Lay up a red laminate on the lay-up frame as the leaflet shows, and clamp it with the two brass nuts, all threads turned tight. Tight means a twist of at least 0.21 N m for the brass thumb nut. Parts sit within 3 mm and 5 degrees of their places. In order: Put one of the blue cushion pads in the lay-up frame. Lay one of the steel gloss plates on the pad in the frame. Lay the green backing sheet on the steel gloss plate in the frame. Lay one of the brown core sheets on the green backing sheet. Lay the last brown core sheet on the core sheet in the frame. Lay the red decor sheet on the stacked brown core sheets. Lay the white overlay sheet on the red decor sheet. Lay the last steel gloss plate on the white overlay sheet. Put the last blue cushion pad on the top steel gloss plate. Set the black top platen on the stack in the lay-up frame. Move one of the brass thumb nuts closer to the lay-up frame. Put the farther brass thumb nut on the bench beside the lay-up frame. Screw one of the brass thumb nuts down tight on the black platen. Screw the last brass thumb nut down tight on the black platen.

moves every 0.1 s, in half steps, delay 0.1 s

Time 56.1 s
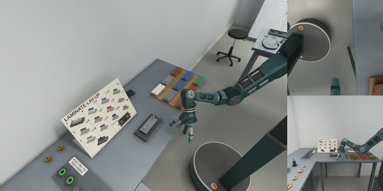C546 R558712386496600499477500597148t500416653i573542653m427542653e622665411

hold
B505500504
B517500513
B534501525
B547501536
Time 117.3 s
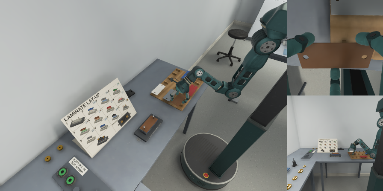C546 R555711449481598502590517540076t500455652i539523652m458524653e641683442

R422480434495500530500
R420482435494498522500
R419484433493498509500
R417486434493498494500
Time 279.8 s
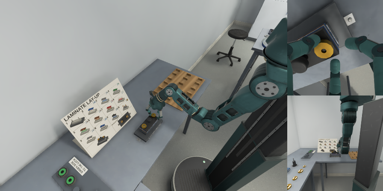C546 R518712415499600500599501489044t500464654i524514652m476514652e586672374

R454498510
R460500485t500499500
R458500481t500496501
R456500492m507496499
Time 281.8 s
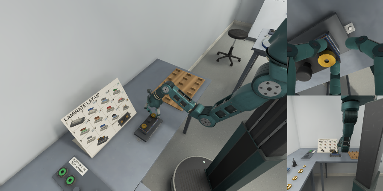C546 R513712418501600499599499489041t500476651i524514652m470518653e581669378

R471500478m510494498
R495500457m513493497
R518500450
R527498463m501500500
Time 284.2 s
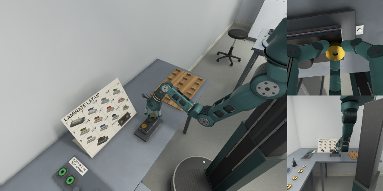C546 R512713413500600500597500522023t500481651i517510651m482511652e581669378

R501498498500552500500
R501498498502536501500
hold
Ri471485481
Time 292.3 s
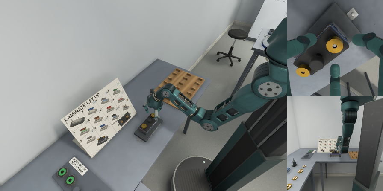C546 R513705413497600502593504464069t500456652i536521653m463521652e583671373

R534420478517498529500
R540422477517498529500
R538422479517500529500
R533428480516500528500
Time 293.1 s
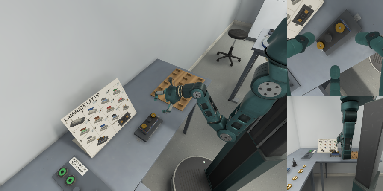C546 R524674406459588523584546471073t500455652i539523653m461523652e603676360

hold
R498500499500500500500
R499500502
hold
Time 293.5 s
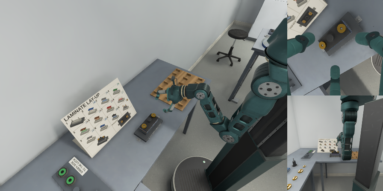C546 R525672405457587526582549472073t500455652i539523653m461523652e605676359

hold
hold
hold
hold
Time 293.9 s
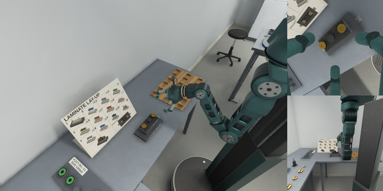C546 R525672406457587525582549472073t500455652i539523653m461523652e605676359

hold
hold
hold
hold
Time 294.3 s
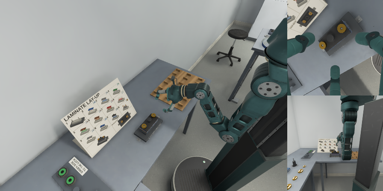C546 R525672406457587525582549472073t500455652i539523653m461523652e605676359

done
